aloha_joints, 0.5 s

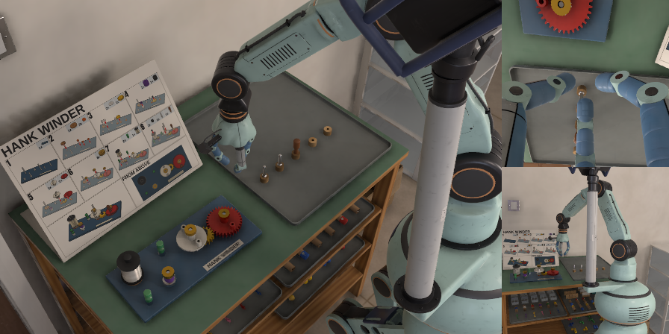R joints -35 20 106 -6 47 62, 372 268 154, 0 1 -100, 92 -39 -1, 24, tips 0 -20 146, 17 10 146, -17 10 147. Torso joints 252. Base. Camera -310 821 1162, 49 -43 -76, -66 -75 0
[-0.609, 0.343, 1.845, -0.112, 0.827, 1.078, 0.17, 0.000, -0.020, 0.146, 0.017, 0.010, 0.146, -0.017, 0.010, 0.147, 0.252, 0.000, 0.000, 0.000]

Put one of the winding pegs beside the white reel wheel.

[-0.412, 0.359, 2.029, -0.113, 0.620, 0.920, 0.17, 0.000, -0.020, 0.146, 0.017, 0.010, 0.146, -0.017, 0.009, 0.147, 0.252, 0.000, 0.000, 0.000]
